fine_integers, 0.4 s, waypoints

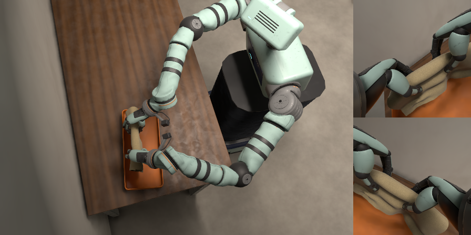R 690 180 121, 15 32 -94, 98 -15 11, 15, tips 12 23 105, 18 50 105, 3 51 105. L 700 260 122, 5 -35 -93, -98 14 -11, 16, tips 13 -21 105, 18 -49 105, 3 -49 106. Base. Camera 719 533 1234, -17 -31 -93, -97 24 9
69005,18019,12122,-22223,-19542,-4965,1539,1221,2255,10495,1773,5006,10490,310,5103,10549,70039,26000,12158,18890,-22169,4569,1553,1295,-2068,10466,1823,-4890,10549,338,-4872,10616,0,0,0

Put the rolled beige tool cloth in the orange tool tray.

69010,17964,12165,-22225,-19534,-4970,1143,1245,2585,10404,1770,4976,10478,324,4828,10460,70030,25938,12201,18895,-22175,4561,1162,1264,-2272,10421,1818,-4855,10541,362,-4729,10544,642,772,-2
